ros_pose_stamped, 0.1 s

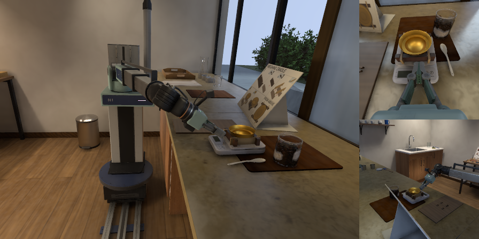R 895 427 64, 2 85 -53, 100 -2 0, 0. Base. Camera 1541 178 352, -93 15 -34, 14 99 5
pose: {position: {x: 0.8949, y: 0.4268, z: 0.0641}, orientation: {x: -0.625, y: -0.613, z: -0.345, w: 0.338}}
gripper: {position: 0.0000}
base: {forward: 0.0000, left: 0.0000, turn_left: 0.000}

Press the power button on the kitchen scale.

pose: {position: {x: 0.8949, y: 0.4268, z: 0.0551}, orientation: {x: -0.625, y: -0.613, z: -0.345, w: 0.338}}
base: {forward: 0.0002, left: 0.0000, turn_left: 0.000}
